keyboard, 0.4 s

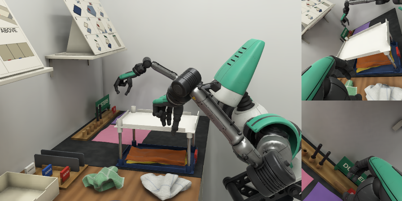R -165 383 1683, -20 98 2, -98 -20 7, 31, tips 15 24 124, 24 70 125, 6 69 125, -10 41 66, -21 39 60. L 59 316 902, -7 98 20, 32 21 -92, 41, tips 15 -19 125, 24 -74 126, 7 -75 125, -10 -40 66, -22 -39 59. Base. Camera 556, 0 25 97, 100 0 0

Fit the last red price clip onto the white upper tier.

R> a25 f33 w52 e7
